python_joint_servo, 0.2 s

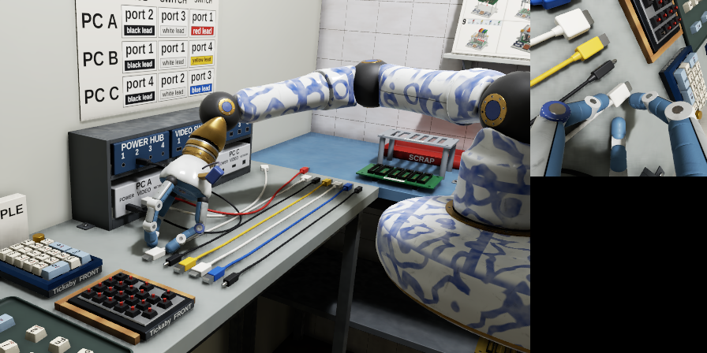R joints 35 90 81 98 -65 47 18, 522 269 21, -4 66 -75, 85 42 32, 27, tips 0 -21 146, 19 11 147, -18 10 147. Torso joints 511. Base. Camera -35 862 383, 50 -82 -29, -84 -54 6
arm.servo_j([0.614, 1.577, 1.408, 1.715, -1.133, 0.820, 0.311])
arm.gripper.move(0.027)
arm.move_thumb(0.000, -0.021, 0.146)
arm.move_index(0.019, 0.011, 0.147)
arm.move_middle(-0.018, 0.010, 0.147)
torso.move(0.511)
base.move(0.000, 0.000, 0.000)

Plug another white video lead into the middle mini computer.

arm.servo_j([0.566, 1.511, 1.390, 1.709, -1.154, 0.848, 0.384])
arm.move_thumb(0.000, -0.022, 0.147)
arm.move_middle(-0.018, 0.011, 0.146)
